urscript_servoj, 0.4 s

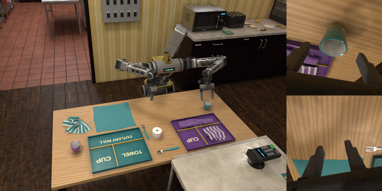R joints 140 54 -124 103 -62 93 -59, 408 -281 157, 0 0 -100, 99 17 0, 40. L joints 119 55 -107 118 85 -76 64, 461 210 96, 42 0 -91, 1 100 0, 90. Torso joints 290. Base. Camera 1708 -798 1178, -77 27 -58, 30 95 4
servoj([2.4415, 0.9465, -2.1597, 1.7896, -1.0824, 1.6296, -1.0289]) # right
rq_move(163) # right
servoj([2.0740, 0.9517, -1.8754, 2.0678, 1.4896, -1.3304, 1.1097]) # left
rq_move(47) # left
set_torso([0.290])
set_base([0.000, 0.000, 0.0000])

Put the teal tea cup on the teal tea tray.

servoj([2.0033, 0.9330, -1.9006, 2.0378, 1.4189, -1.2741, 1.1176]) # left
set_base([0.000, 0.000, -0.0003])
